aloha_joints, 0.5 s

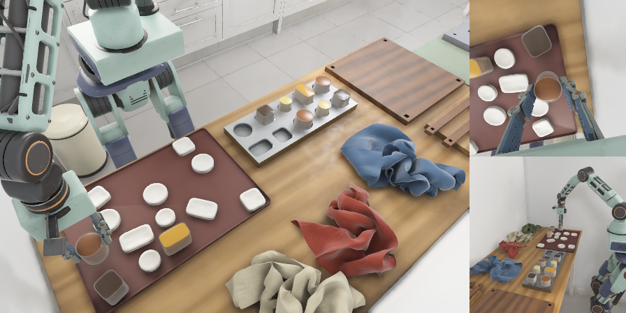R joints 22 47 -18 85 17 51 -45, 503 -324 74, 0 -1 -100, -1 -100 1, 51. Torso joints 399. Base. Camera 868 -256 669, -48 40 -78, 62 79 2
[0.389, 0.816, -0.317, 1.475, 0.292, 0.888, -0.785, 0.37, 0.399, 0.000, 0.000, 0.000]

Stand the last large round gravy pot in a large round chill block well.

[0.178, 0.599, -0.330, 1.777, 0.249, 0.802, -0.618, 0.30, 0.399, 0.000, 0.000, 0.000]
